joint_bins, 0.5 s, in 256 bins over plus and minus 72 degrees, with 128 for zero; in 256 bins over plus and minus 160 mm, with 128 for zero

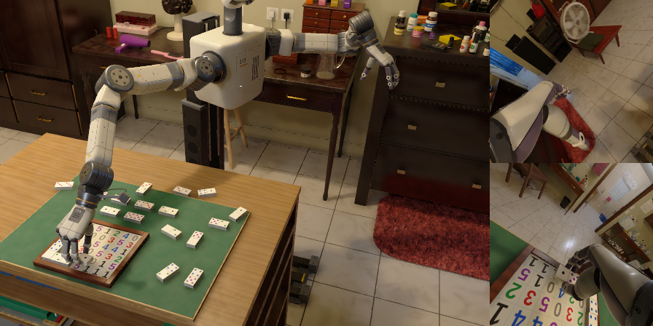R joints 40 106 -82 64 78 -27 58, 235 -910 884, 0 -14 -99, 26 -96 13, 24, tips 15 25 124, 24 65 126, 6 65 125, -10 43 56, -22 42 51. L joints 83 46 -53 107 63 -100 49, 569 214 1110, 0 0 -100, -100 0 0, 96, tips 15 12 123, 21 -106 124, 4 -106 125, -13 -107 122, -28 -104 102. Torso joints 651. Base. Camera 1151 -1399 1814, -50 67 -55, 80 60 2

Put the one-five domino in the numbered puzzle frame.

128 123 123 122 132 134 124 25 128 128 128 128 128 128 128 128 128 128 128 128 128 128 128 128 128 128 128 128 128 128 255 128 128 128 128 128 128 128 128 128 128 128 128 128 128 128 128 128 128 128
